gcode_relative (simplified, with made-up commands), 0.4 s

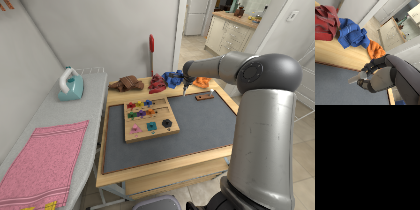R 622 -297 974, 1 1 -100, 82 -57 0, 15, tips 13 26 104, 20 54 105, 5 52 105, -8 34 49. Base. Head -12 47. Camera 129 -19 1402, 67 -15 -73, -21 -98 0

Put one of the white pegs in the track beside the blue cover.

G91 G1 X-1.4 Y103.5 Z-1.1 A0.5 B-0.6 C0.0 S0.1
M100 (thumb) 0.0 2.9 -1.0
M100 (index) -0.1 -1.5 -0.6
M100 (ring) -1.0 1.8 -1.5
